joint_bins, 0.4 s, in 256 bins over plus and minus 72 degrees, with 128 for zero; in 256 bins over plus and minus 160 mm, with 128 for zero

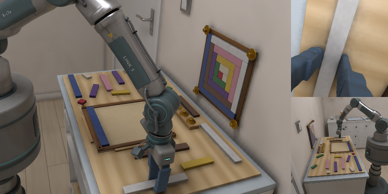R joints 45 53 88 0 39 -44, 467 -438 824, 0 0 -100, 2 100 0, 30. Torso joints 200. Base. Camera 172 -997 1446, 35 80 -49, 93 -37 6

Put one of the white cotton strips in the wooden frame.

128 127 129 127 127 129 61 128 128 128 128
